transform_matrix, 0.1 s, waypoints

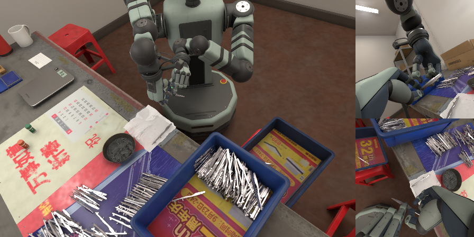R 521 -124 814, -57 37 -74, 62 -39 -68, 4, tips 14 27 90, 15 52 91, 5 37 62, -9 34 55. L 518 -106 811, 74 -32 -60, -67 -30 -68, 0, tips 12 -32 104, 15 -44 105, 6 -38 53, -8 -35 48. Camera 1034 -54 1348, -60 -7 -80, 4 99 -12
right matrix: 0.539 0.624 -0.566 0.521 0.842 -0.392 0.370 -0.124 0.009 -0.676 -0.737 0.814; gripper: 0.004; thumb: 0.014 0.027 0.090; index: 0.015 0.052 0.091; middle: 0.005 0.037 0.062; ring: -0.009 0.034 0.055
left matrix: -0.035 -0.673 0.738 0.518 -0.899 -0.301 -0.317 -0.106 0.436 -0.675 -0.595 0.811; gripper: 0.000; thumb: 0.012 -0.032 0.104; index: 0.015 -0.044 0.105; middle: 0.006 -0.038 0.053; ring: -0.008 -0.035 0.048

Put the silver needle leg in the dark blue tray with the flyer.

right matrix: 0.536 0.630 -0.562 0.521 0.844 -0.390 0.369 -0.124 0.013 -0.672 -0.740 0.814; index: 0.015 0.051 0.091; middle: 0.005 0.037 0.061
left thumb: 0.014 -0.040 0.102; index: 0.016 -0.036 0.102; middle: 0.006 -0.037 0.053; ring: -0.008 -0.035 0.047
